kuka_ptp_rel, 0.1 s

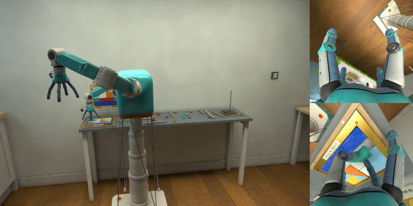R joints 35 70 -55 94 73 -71 120, 412 -447 67, -1 -2 -100, 0 -100 2, 18, tips 0 -14 122, 76 0 122, 0 17 122, -75 0 122. L joints 91 92 -62 99 -68 110 -57, 392 429 484, 0 0 -100, 0 -100 0, 126, tips 0 73 123, 73 0 123, 0 -73 123, -73 0 123. Torso joints 552. Base. Camera 60 1599 738, -13 -96 -26, -99 14 -2

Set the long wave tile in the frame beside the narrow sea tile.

R: GRIP(3.3)
L: PTP_REL {A1 -0.02, A2 0.01, A3 -0.01, A4 -0.03, A5 -0.01, A6 -0.01, A7 -0.05}
SET_base({forward 8.5, left 0.0, turn_left 0.00})
